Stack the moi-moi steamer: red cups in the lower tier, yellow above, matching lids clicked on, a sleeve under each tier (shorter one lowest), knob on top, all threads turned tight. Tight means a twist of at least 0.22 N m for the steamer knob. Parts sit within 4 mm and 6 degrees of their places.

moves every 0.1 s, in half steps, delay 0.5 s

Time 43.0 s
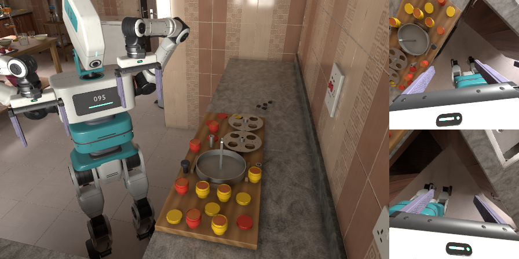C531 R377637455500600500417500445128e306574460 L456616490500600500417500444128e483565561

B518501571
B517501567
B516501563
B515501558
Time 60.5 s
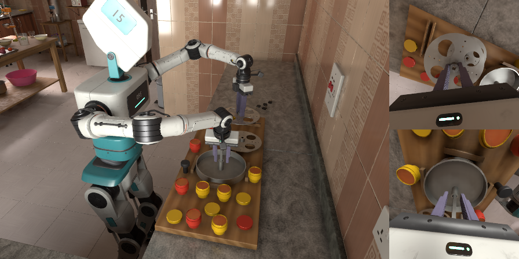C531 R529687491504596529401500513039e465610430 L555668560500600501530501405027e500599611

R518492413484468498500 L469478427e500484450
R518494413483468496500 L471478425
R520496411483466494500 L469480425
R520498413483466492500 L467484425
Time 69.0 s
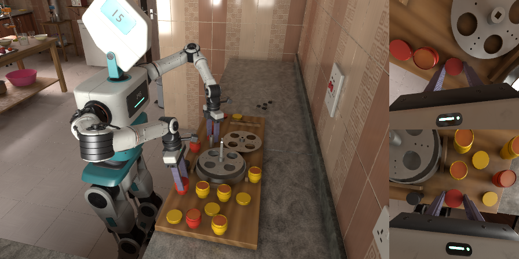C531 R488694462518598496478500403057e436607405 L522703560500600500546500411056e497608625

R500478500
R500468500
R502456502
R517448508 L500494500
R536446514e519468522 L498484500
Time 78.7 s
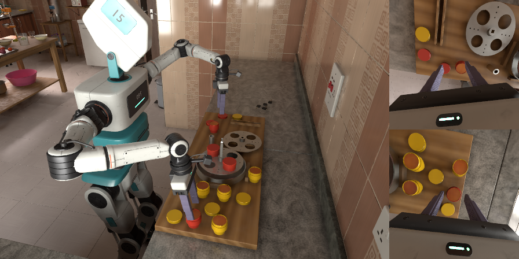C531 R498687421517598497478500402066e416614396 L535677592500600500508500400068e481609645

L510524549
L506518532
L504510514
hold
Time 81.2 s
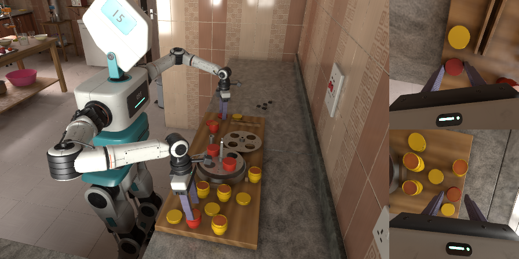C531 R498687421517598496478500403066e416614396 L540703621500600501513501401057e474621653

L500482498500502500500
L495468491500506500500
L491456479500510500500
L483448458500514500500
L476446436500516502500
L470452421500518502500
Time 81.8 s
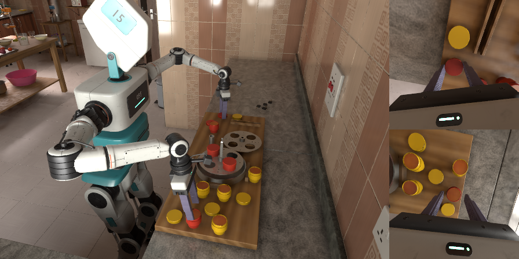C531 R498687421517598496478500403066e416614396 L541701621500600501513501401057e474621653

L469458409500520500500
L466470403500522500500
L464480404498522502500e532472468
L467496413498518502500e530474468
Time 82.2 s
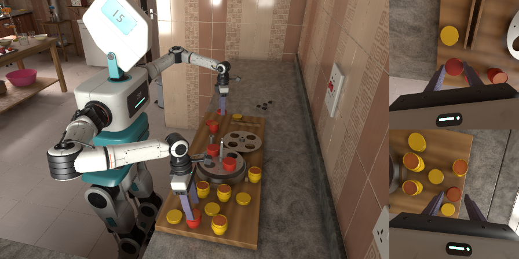C531 R498687421517598496478500403066e416614396 L537690612500600501503501400057e474618652

L473510429498514500500
R500500500 L480520450498510500500
L490522471498506500500
L496514486
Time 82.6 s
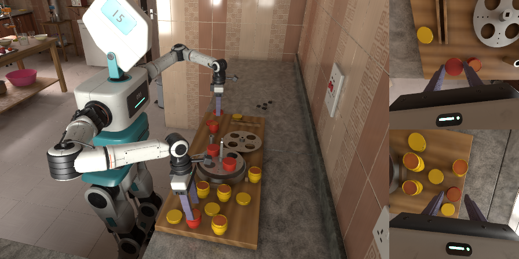C531 R498687421517598496478500403066e416614396 L530683591500600501487501401057e480613647

hold
hold
hold
L500508500
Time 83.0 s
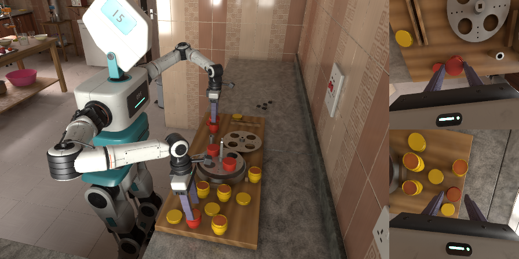C531 R498687421517598496478500402066e416614396 L525687579500600501479501402057e485611642

L500516500
L500520500
L502520500
L502520500
L500520500
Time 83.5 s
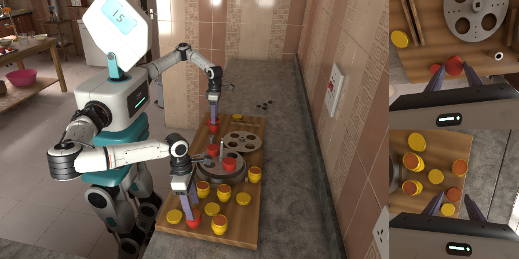C531 R498687421517598496478500403066e416614396 L525687579500600500478500402057e485612642

L498520502
L498530502
L498530502
L498524502
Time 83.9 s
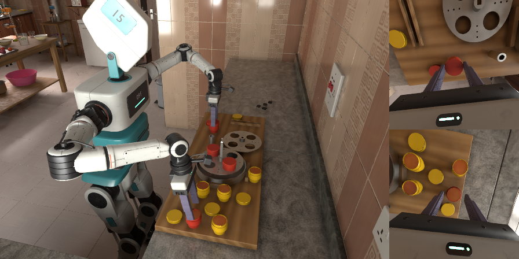C531 R498687421517598496478500403066e416614396 L525692579500600500478500402057e486613642

L498508502
L498496500
L500488496
L503482490
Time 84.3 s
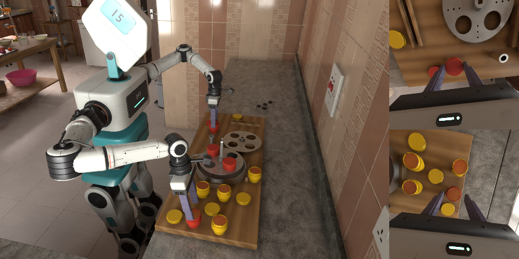C531 R498687421517598496478500402066e416614396 L525693579501600501479501402058e486614642

L505480475
L507476461e520474469
L511472444
L516466430
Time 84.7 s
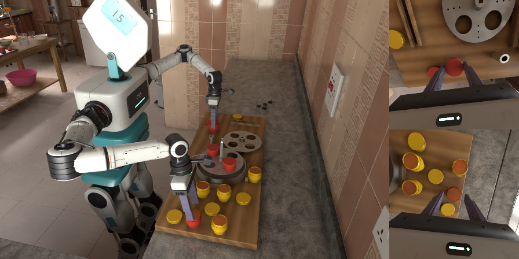C531 R498687421517598496478500403066e416614396 L525693579500600500478500402057e486614642

L516466419
L518468413498502500500
L518470411
L520470411
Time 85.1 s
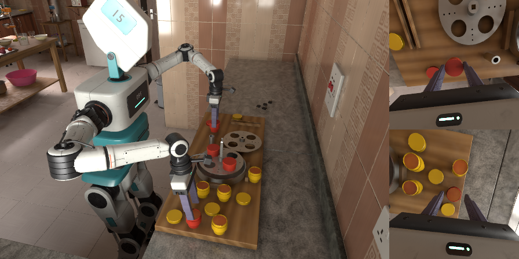C531 R498687421517598496478500403066e416614396 L527688572500600501479501402057e491609635

L519472409e524480415
L519474409
L519476409
L519482409
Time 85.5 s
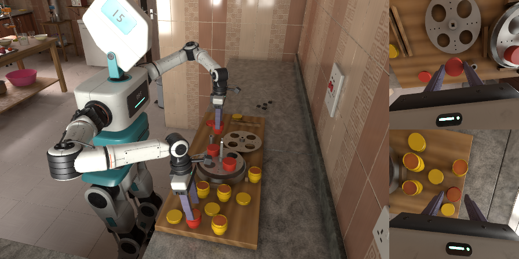C531 R498687421517598496478500403066e417614396 L530681554499600500478500402057e499605619

L519486407
L519490409
L518498419
L514506434
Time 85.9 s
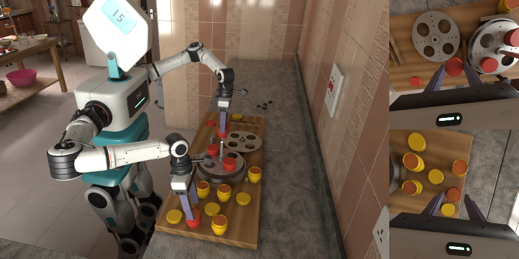C531 R498687421517598496478500403066e417614396 L535675534499600500478500402057e504602599

L511512454
L509514471
L505510487
hold
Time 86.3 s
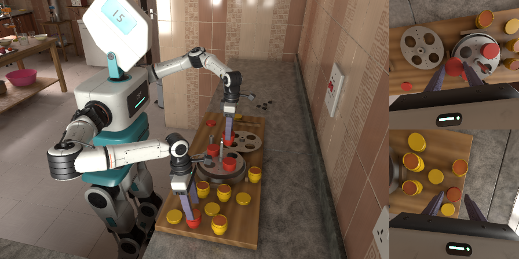C531 R498687421517598496478500403066e417614396 L539672514499600500478500403057e505604578

hold
hold
hold
R500520500500500502500 L500518500502500500500
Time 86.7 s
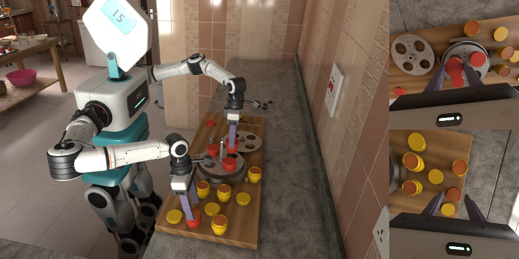C531 R498687421517598496478500402066e416614396 L541675504500600500478500402057e504607570

R500538500 L502538498502500498500
R500542500 L502544498e504512498
R500534500 L500536500
R498524500 L500522500
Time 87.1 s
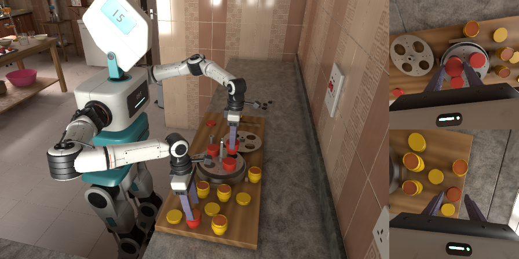C531 R498687421517598496478500402066e416614396 L541675504500600500478500403057e504607570

R500514500 L500514502
hold
hold
hold
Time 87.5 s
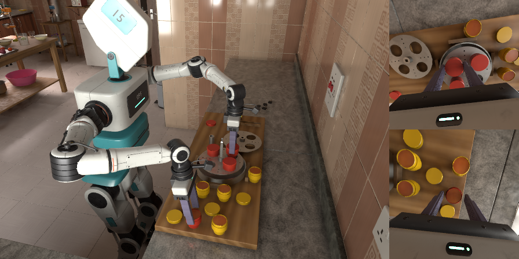C531 R498694421516599497478500402066e418616396 L541683504501600501478501403057e505610569

R500500500500502500460 L500500500500500500514
R500500500500502500460
R500500500500500500460
hold
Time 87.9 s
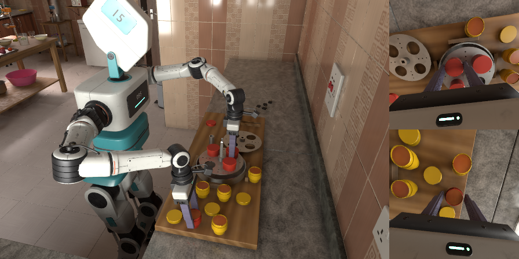C531 R498697421516599497478500402066e418617396 L541686504501600501478501402057e505611570

R500500500500500500460
R500500500500500500490
R500500500500500500490 L500496500
R500500500500500500490 L500492500
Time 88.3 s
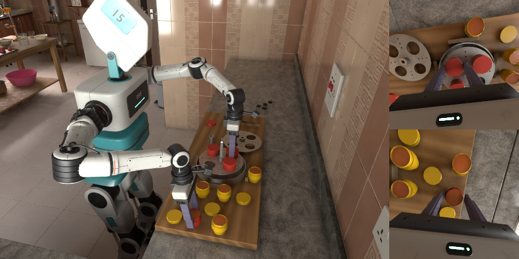C531 R498697421516599496477500403055e418617396 L541686504501600501478501402071e505611570

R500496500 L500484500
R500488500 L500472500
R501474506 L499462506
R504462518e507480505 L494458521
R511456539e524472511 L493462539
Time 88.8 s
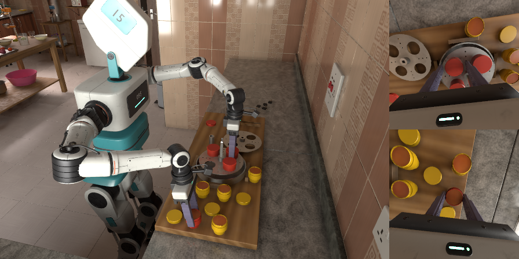C531 R498697421516599496477500403054e418617396 L541685504501600501478501402071e505610570

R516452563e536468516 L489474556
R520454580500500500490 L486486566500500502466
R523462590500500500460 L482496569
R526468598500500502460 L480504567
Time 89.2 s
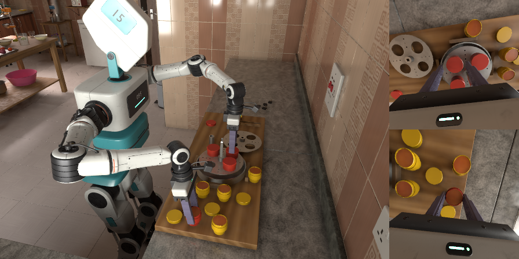C531 R498692422517599497477500403055e419615397 L540677506501600501478501403071e504607572

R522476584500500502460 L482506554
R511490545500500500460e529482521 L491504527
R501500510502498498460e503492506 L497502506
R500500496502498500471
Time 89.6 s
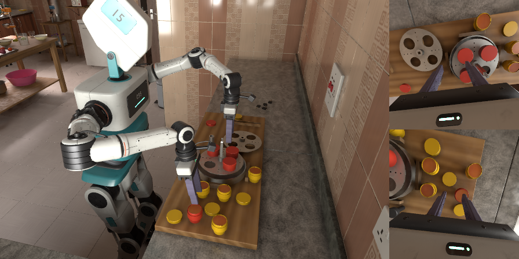C531 R503682439517599496477500403044e429607401 L537673520501600500478500403071e505602587

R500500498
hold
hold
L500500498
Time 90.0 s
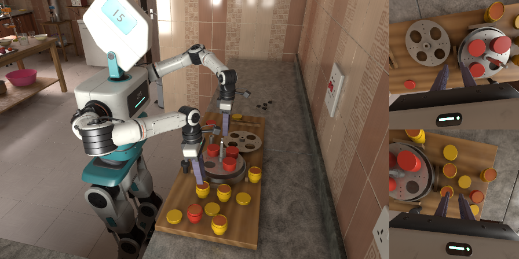C531 R506679450516599496477499403007e437603406 L535674527501600500478500402037e504602595

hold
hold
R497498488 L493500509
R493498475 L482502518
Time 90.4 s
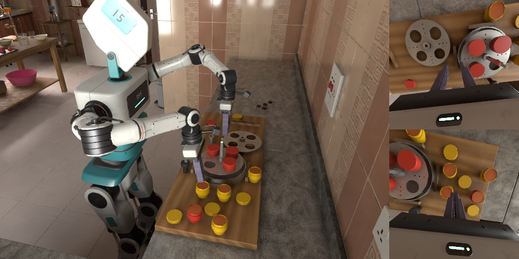C531 R506679450516599496478500403000e436603406 L535674527500600501478501402037e504602595

R489498459 L471504530
R485498445500500500540 L464508539
R482504434500500500540 L459516547
R481514430500500500540 L456526550
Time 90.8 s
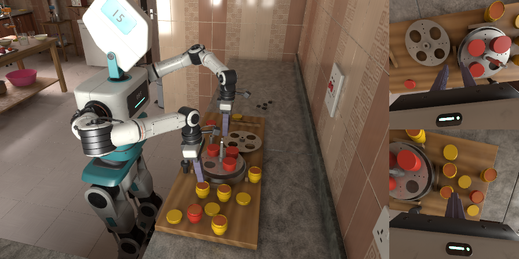C531 R505679449516599496478500403000e436603406 L534674528500600501478501403037e504602596

R483524440500500500540 L461534541500500502500
R486530453498500500534 L471536530
R492530471e483512492 L484532518
R498524484e492502497 L493524511
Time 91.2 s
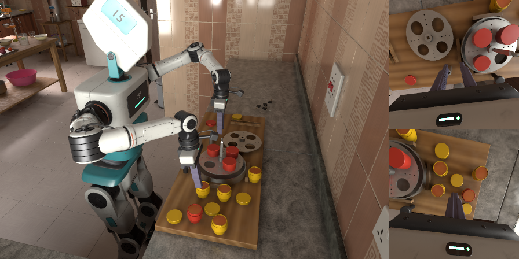C531 R502679438516599497478500402010e427607401 L527676536501600501478501402037e502602606

R499514494500502498500 L497514504
hold
R500500500500500500500
R500500500
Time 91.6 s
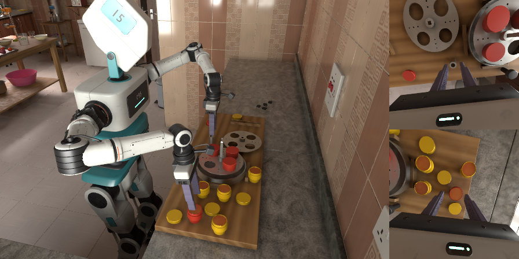C531 R499685427516599496478500402066e421612398 L520684543500600500478500402037e501605614

hold
R500504500
R500520500
R500536500
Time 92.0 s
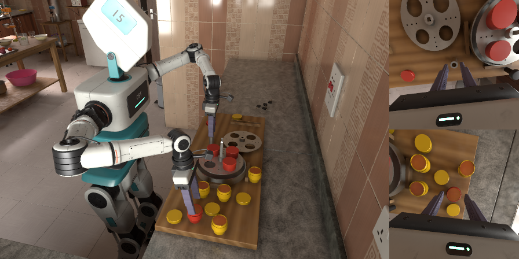C531 R499687426517598496478500403066e420612398 L520686543500600501478501402037e501606615

R500540502
R500536502
R500524500
R498514500
